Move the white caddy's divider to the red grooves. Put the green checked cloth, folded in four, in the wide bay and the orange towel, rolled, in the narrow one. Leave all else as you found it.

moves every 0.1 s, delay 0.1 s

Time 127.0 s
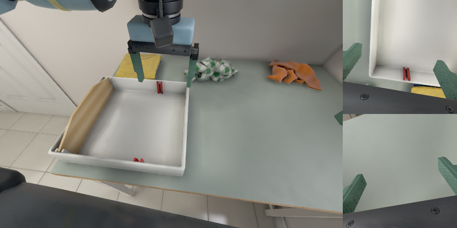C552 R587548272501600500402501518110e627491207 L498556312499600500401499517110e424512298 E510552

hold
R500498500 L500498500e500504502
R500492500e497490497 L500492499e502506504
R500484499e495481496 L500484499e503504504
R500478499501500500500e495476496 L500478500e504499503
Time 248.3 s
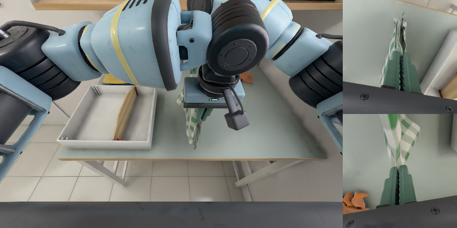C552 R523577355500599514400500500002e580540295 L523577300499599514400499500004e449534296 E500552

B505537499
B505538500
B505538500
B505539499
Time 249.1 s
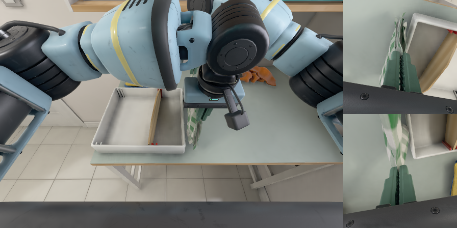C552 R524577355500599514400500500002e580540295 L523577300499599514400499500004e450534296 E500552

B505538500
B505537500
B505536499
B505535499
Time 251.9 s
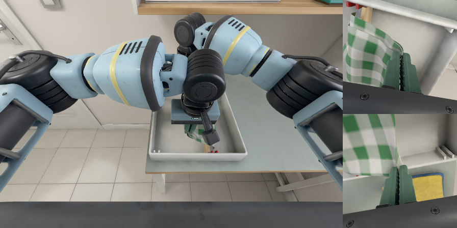C552 R514596354499600508400499499002e571549296 L515596299498600508400498499004e440545297 E500552

R480530500498500504500 L480530500497500504500e487512499
R480529499498500504500 L480528500498500505500e489511499
R481527499498500505500 L481527500498500505500
R482524500499500506500 L482524500499500506500
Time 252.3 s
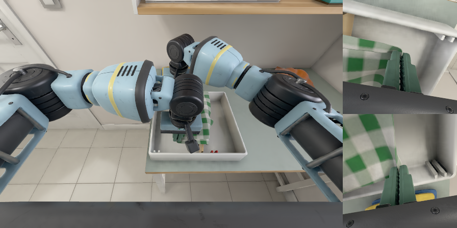C552 R506609353492600504400492499002e564556296 L506609299492600505400492500004e434551297 E500552

R484522500500500507500 L483523500499499506500
R485521500500500507500 L485521500499499507500
R486521500500500507500e495510497 L486520500500500507500
R487519500500500506500 L487518500500500507500
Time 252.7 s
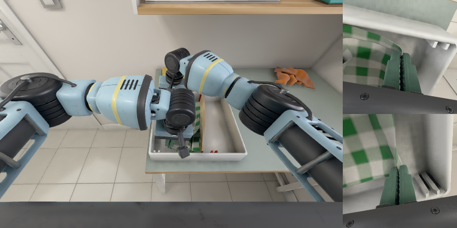C552 R498619354482598503402482499002e560563294 L499619299482598503402482499004e432555296 E500552

R492511500500500504500 L492511500500500504500
hold
R500503499 L500500500
hold
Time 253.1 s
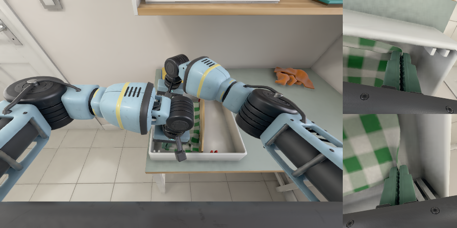C552 R496622354478597503402478499003e558565294 L496623299478597503403478499004e433558296 E500552

R500503500500500500500
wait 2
R497503499 L497499500
R494502499 L494498500
R492502499 L493498501
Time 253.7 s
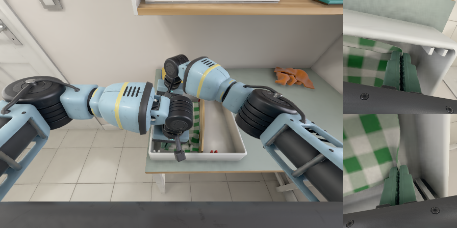C552 R494622354478597504403478499003e557565294 L495623299478597503403478499004e431557296 E500552

R493502499500500500510 L494498501500500500505
R495502499500500501506 L496499500500500501500
R497503499500500501509 L497500500500500501508
R498500500500500501500 L497501500500500501500
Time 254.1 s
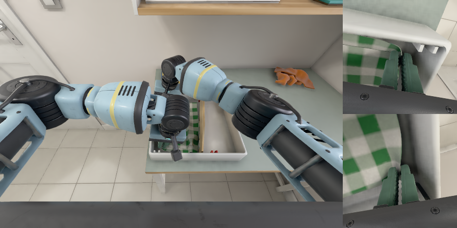C552 R492623353477597503403477499007e556565293 L493622299477597503403477499013e430557296 E500552

R497498500500500501505 L497499500500500501503
R498491500501500501500 L498491500501500501500
R500482500502501500504 L500482500503501500504
R506474500502501497500 L503475500503501497500e496485501
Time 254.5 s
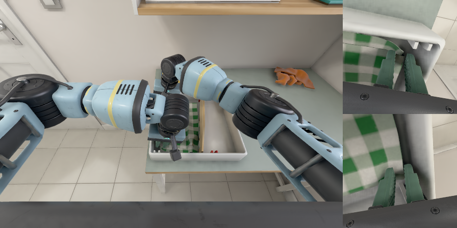C552 R492619353476597505403476499020e557564294 L492618299476597506403476499020e429555296 E500552

R512469497501500494505 L505472499501500494505e492482501
R520469493500501492500 L504472498500500492500e488487499
R526471488499502492506 L501474497500500492505e485491498
R533471484499502492500 L499477496500500492500
